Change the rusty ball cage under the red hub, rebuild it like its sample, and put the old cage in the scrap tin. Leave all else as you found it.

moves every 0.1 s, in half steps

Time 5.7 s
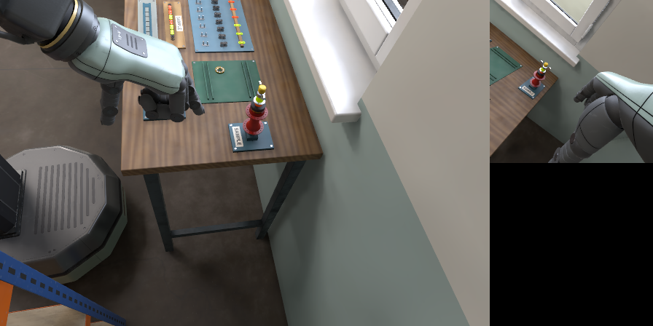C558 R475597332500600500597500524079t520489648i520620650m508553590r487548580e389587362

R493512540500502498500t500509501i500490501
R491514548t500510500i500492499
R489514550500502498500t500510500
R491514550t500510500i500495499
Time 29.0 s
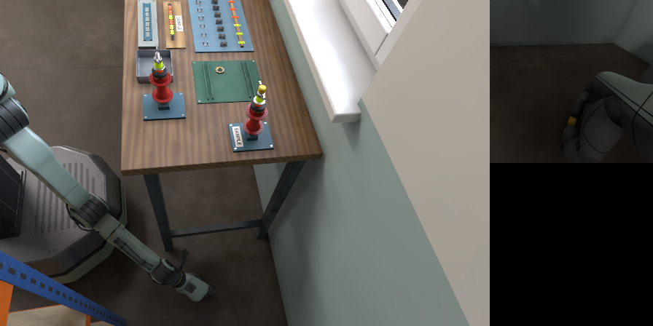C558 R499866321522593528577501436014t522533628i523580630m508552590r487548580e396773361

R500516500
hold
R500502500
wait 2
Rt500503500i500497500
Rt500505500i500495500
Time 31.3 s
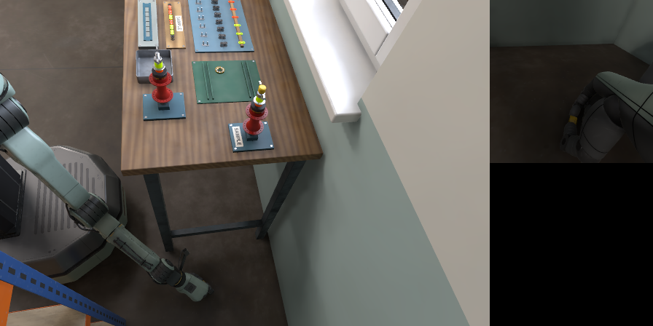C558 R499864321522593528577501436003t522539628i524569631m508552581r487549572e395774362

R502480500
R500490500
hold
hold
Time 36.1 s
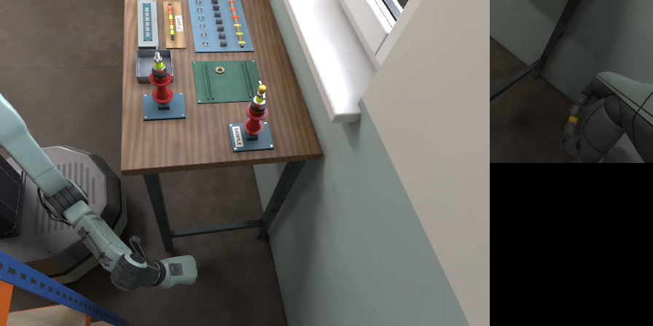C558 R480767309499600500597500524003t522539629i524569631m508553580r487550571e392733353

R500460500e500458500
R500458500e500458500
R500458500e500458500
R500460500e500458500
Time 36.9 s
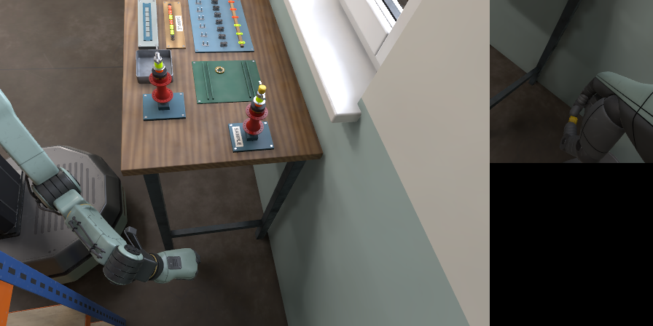C558 R480748309499600500597500524003t522539629i524569631m508553580r487550571e392714353

R500458500e500458500
R500460500e500458500
R500458500e500458500
R500458500e500458500
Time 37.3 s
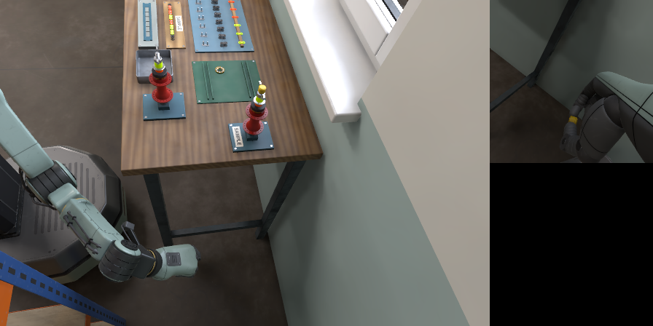C558 R480739309499600500597500524003t522539629i524569631m508553580r487550571e392705353

R500458500e500458500
R500458500e500458500
R500456500e500458500
R500458500e500458500
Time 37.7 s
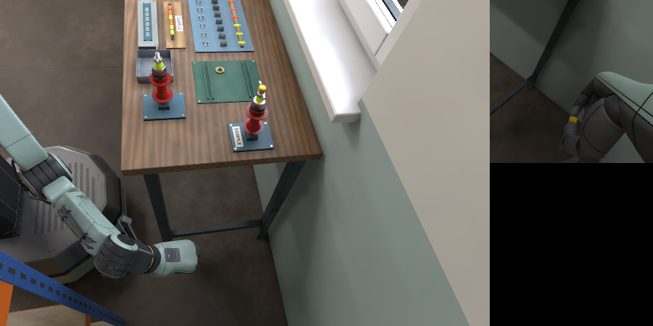C558 R480730309499600500597500524003t522539629i524569631m508553580r487550571e392696353

R500460500e500458500
R500458500e500458500
R500458500e500458500
R500458500e500458500
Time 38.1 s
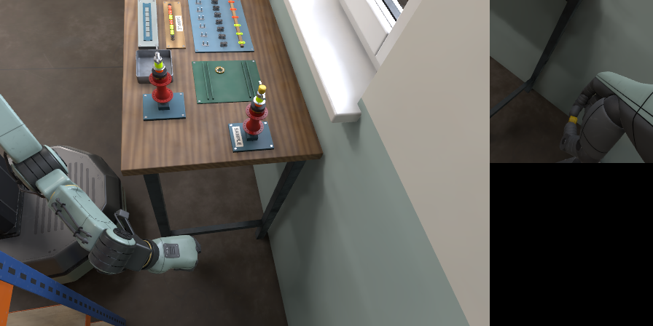C558 R481720309499600500597500524003t522539629i524569631m508553580r487550571e392686353

R500458502e500458500
R500460502e500458500
R500464500e500458502
R500470500e498460502
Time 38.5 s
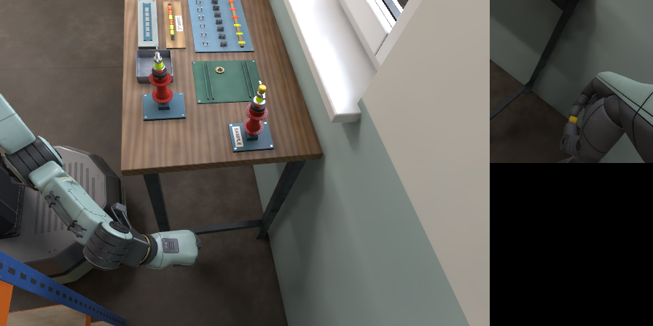C558 R481712309499600500597500524003t522539629i524569631m508553580r487550571e392677353

R500478500e498470502
R498484500e500484500
R498490500e500492500
hold
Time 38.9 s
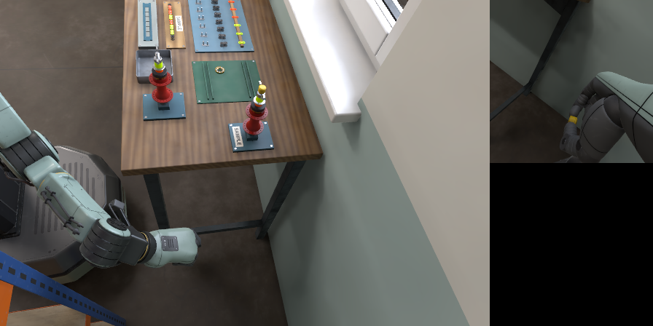C558 R480708309499600500597500524003t522539629i524569631m508553580r487550571e391673353

hold
hold
hold
R500496500
R500490500e502492500
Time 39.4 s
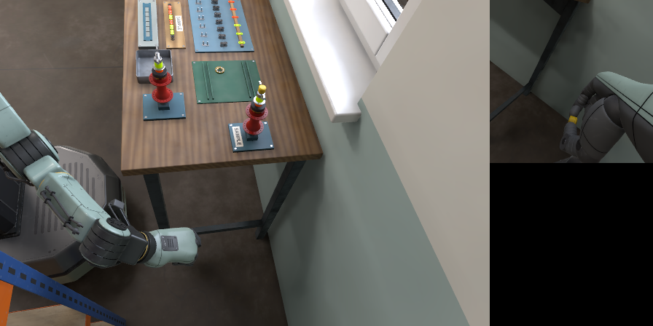C558 R480708309499600500597500524003t522539629i524569631m508553580r487550571e391672353

R500484500e502484500
R500476500e502476500
R500470500e500470500
R500464500e500464500
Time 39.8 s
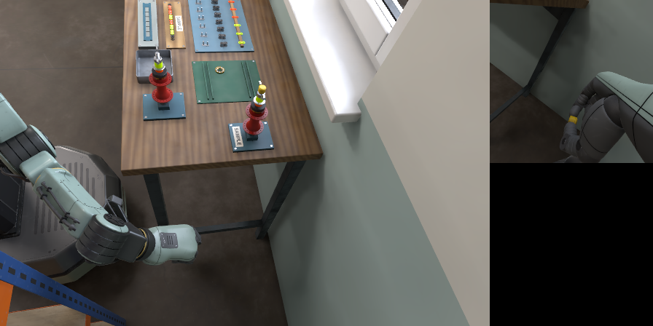C558 R480702309499600500597500524003t522539629i524569631m508553580r487550571e391668353

R500458500e502460500
R500452500e502458500
R500448500e502458498
R500452500e502458500
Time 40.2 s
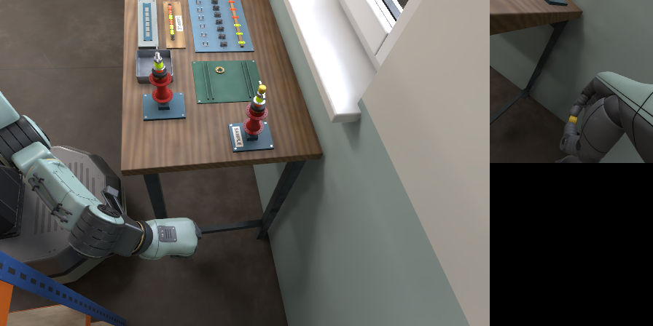C558 R480691309499600500597500524003t522539629i524569631m508553580r487550571e392659353

R500458500e502458500
R500462500e500458500
R500458500e502458500
R500458500e500458500
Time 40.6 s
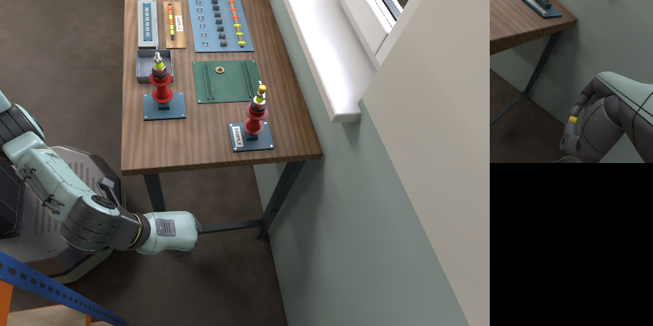C558 R480682309499600500597500524003t522539629i524569631m508553580r487550571e392649353

R500458500e500458500
R500458500e500458500
R500456500e502458500
R500458500e502458500
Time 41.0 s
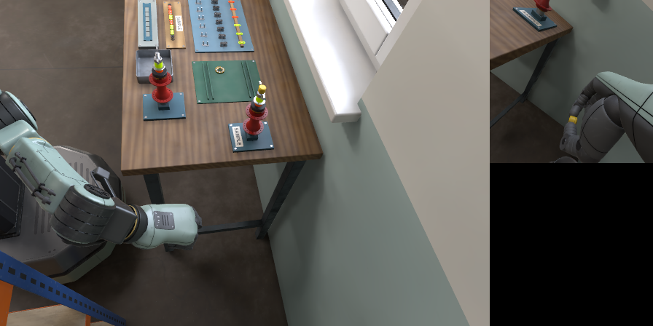C558 R480673309499600500597500524003t522539629i524569631m508553580r487550571e392640353

R500458500e502458500
R500458500e500458500
R500460500e500458500
R500458502e500458500
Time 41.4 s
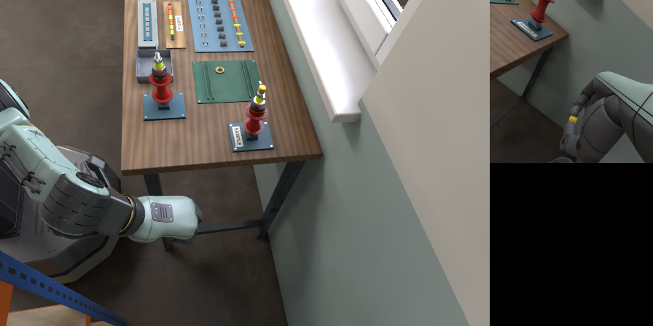C558 R480664309499600500597500524003t522539629i524569631m508553580r487550571e392631353

R500458502e500458500
R500456500e502458500
R500458500e500458500
R500456500e500458500
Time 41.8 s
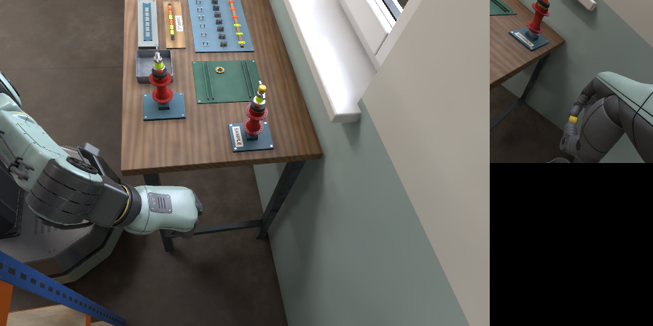C558 R481654309499600500597500524003t522539629i524569631m508553580r487550571e392622353

R500460500e500458500
R500460500e500458500
R500458500e500458500
R500456500e500458500
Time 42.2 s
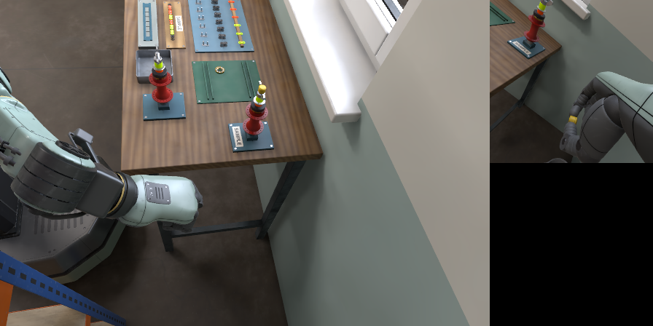C558 R481645309499600500597500524003t522539629i524569631m508553580r487550571e392612353

R500456500e500458500
R500458500e500458500
R500458500e500458500
R500460500e500458500
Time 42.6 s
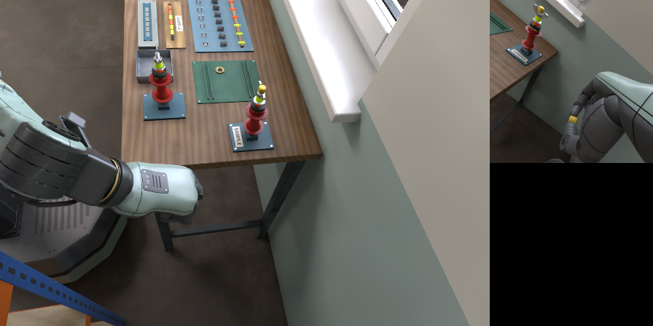C558 R481636309499600500597500524003t522539629i524569631m508553580r487550571e392603353

R500458500e500458500
R500458500e500458500
R500458500e500458500
R500458500e500458500
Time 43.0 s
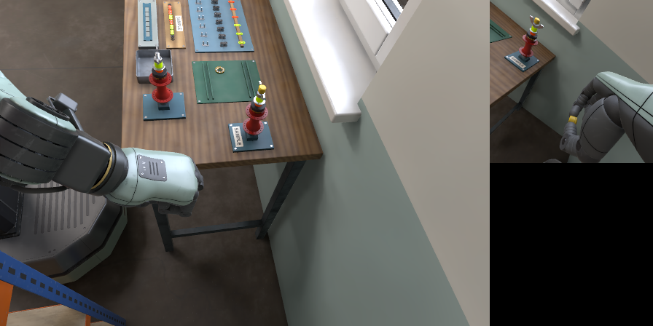C558 R481627309499600500597500524003t522539629i524569631m508553580r487550571e392594353

R500460500e500460500
R500466500e500462502
R500472502e498462502
R500478502e498470502
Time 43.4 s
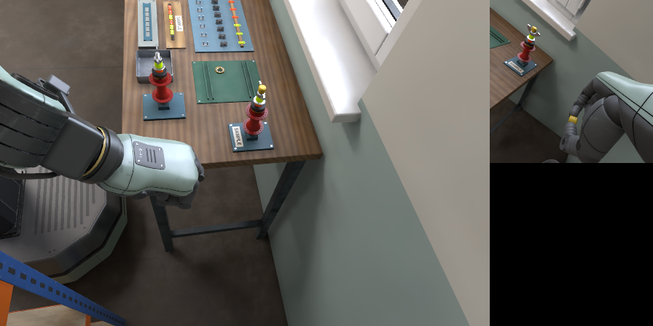C558 R481619309500600500597500524003t522539629i524569631m508553580r487550571e392585353

R498486500e500484500
hold
R500498500
hold
hold
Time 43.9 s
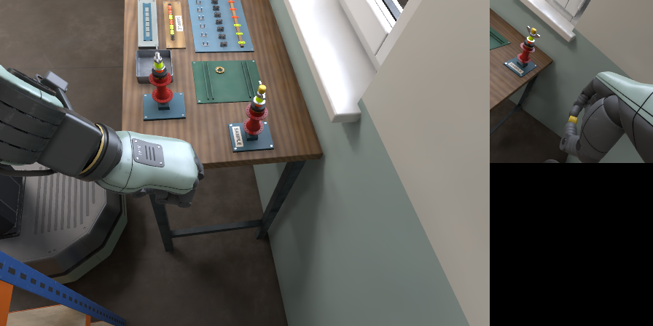C558 R481619309499600500597500524003t522539629i524569631m508553580r487550571e391583353

R504500520496496498500
R511504544492492496500
R518510574488488492500
R522512596484486490500
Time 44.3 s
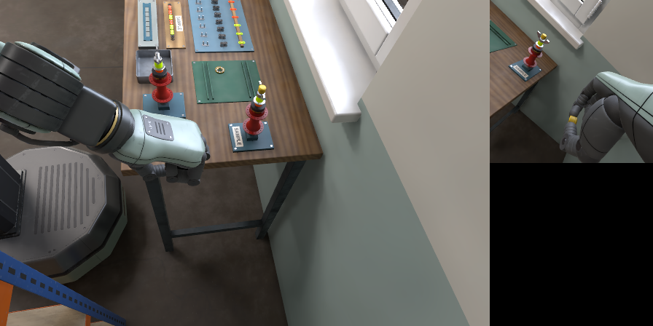C558 R483620321504600494595498531003t522539629i524569631m508553580r487550571e389586359

R522514606482484488500
R524514603482484488500
R524514602484484488500
R524514601486484488500
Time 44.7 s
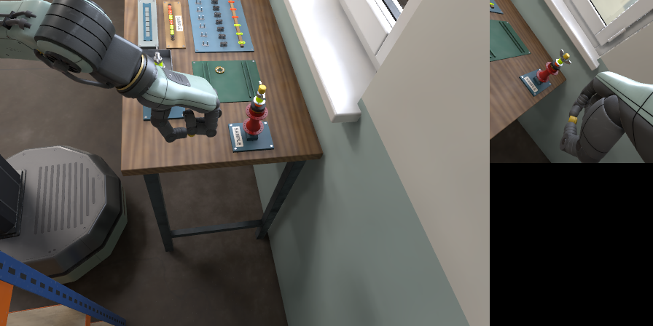C558 R489623343514597481591495542003t522539629i524569631m508553580r487550571e383591372

R524516601484484488500
R524516603484484488500t501504499i501496498m500500499r500501499
R524516603484484488500
R524514601484484488500
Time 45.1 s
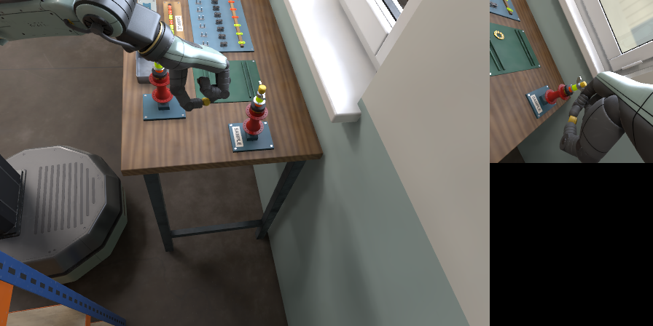C558 R495627365524592471584495553003t523539629i525569631m508553580r487551571e377594381

R524514599484484488500i501495498m500500499r500500499
R522516600484484488500t501505498m500501498r500500498
R524516601484484488500t501506497i501494497m500501497r500501498
R524516603486484488500t501507497
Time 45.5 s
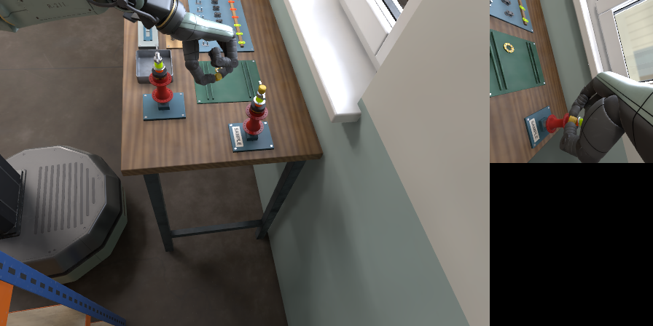C558 R500630387536585463577496564003t523539628i525568631m508554577r487551569e374594386

R524516601486484488500r500501499
R524518601484484488500m500500499
R524518599484484488500
R524520599484482488500
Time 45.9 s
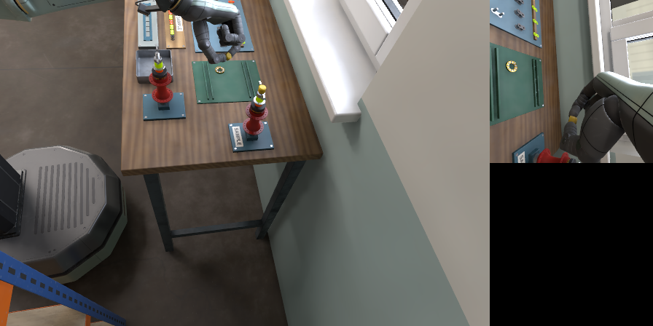C558 R506633409548577457569498573003t523539628i525568631m508554576r487552568e376594391

R522532594486484488500
R520552582488486490500
R515574558492490494500
R509592534496494496500
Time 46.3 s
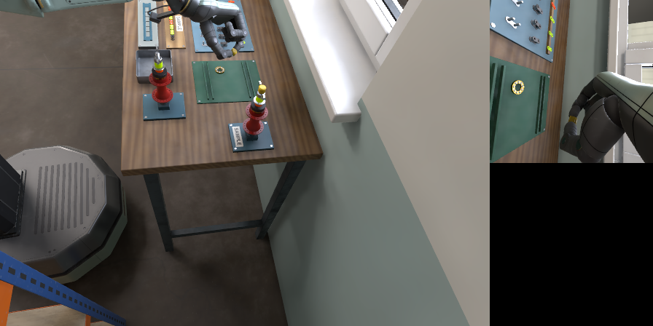C558 R510646425556570455562501578003t523539628i525568631m508554576r487552568e381593396

R502602514
R500600502
R500580496
R500554496
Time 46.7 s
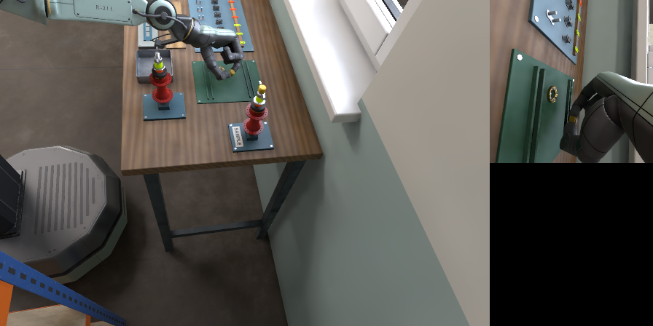C558 R510665426557569455562501579003t523539628i525568631m508554576r487552568e386591398

R498534496
R500520498t501505498i501495497r500500499
Rt500503499i500497498
R500504500m500499502r500499502
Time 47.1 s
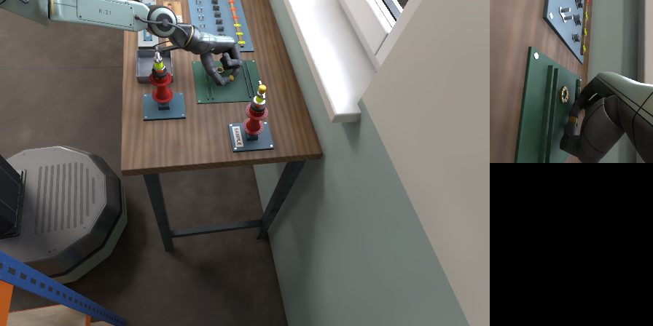C558 R510669426557569455562500579003t522539629i524568631m508554576r487552567e388590399

Ri500497499m500499503
Rm500499504r500499503
Rt501502499i501498499m500500502
Rt500501500i500499499m500500499r500500499
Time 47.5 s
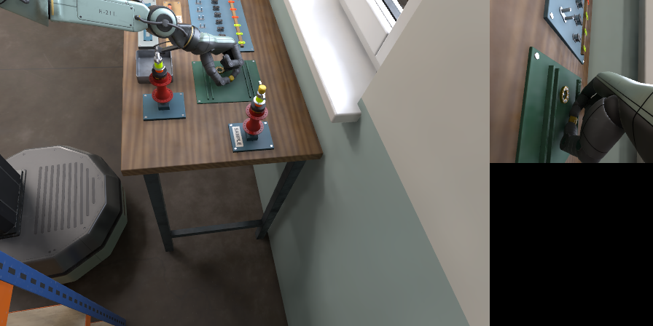C558 R510669426557569455562500579003t522539629i525569631m508553580r487551570e388590399

Rt500499500i500500499m500500497
Rm500500498
Rt500499500i500501500
Rt500499500
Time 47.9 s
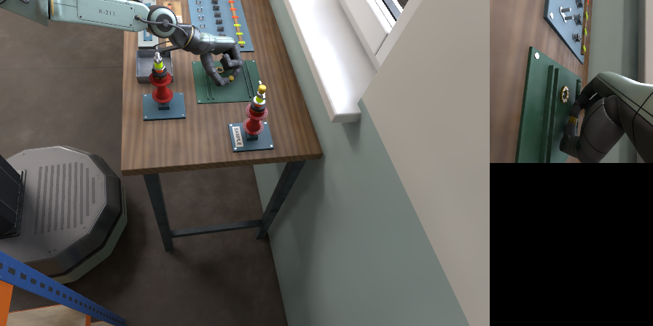C558 R510669426557569455562500579005t522537629i524570631m508553577r487551569e388590399

Rt500497500i499504500
Rt500494500i499508500m500500504r500499503
Rt500496500m500500507r500499506
Rt500499500m500500507r500499507
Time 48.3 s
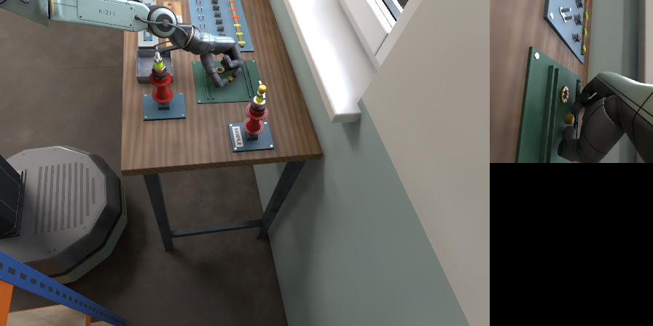C558 R510669426557569455562500579014t522532629i523578631m508553582r487550573e388590399

Rt500502500m500500507r500499506
Rm500500505r500499505
Rm500500504
hold
hold
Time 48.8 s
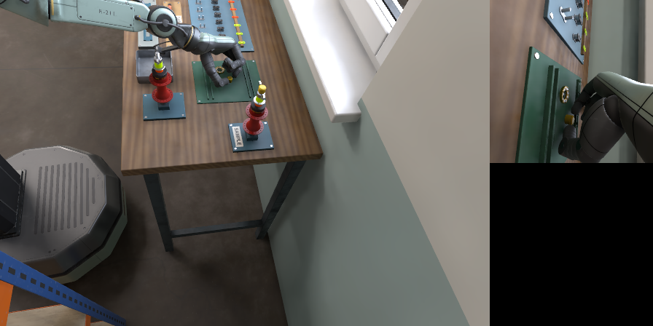C558 R510669426557569455562500579013t522534629i523578631m508553589r487549579e388590399

R500480500t500497500i499504500
R500460500t500493500i499507499
R500436500t500490501i499510499
R498418498t499489504i498510504
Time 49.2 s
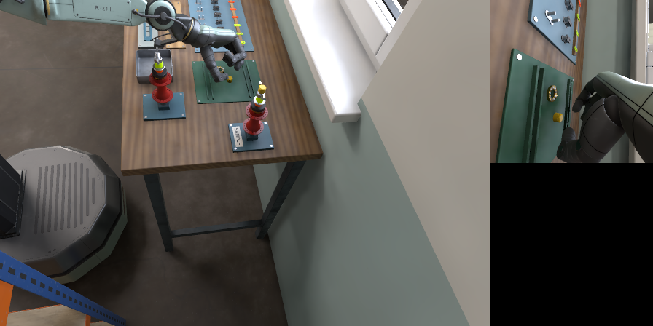C558 R510661426557569456561500579023t522527629i522585630m508553589r487549579e384591398

R488410492504504502500t497489509i497509509
R474412485510508506500t497490514i498508513
R457424477516514508500t498493512i498507511
R443436469522518510500i500504507
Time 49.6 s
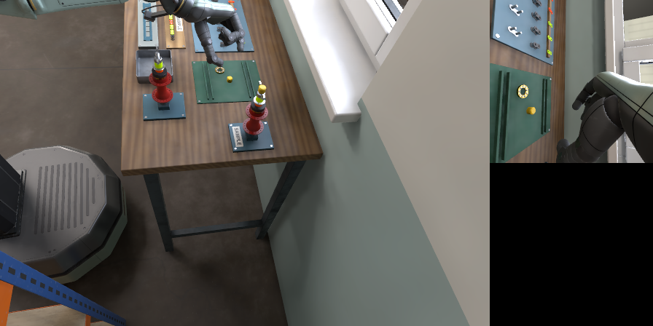C558 R504642423552575458566497575042t519514643i519598644m508553589r487549579e376594394

R437444465526520511500
R435448463526522513500t500501500
R435450463526522513500t501501499
R435448463526522513500t501499500
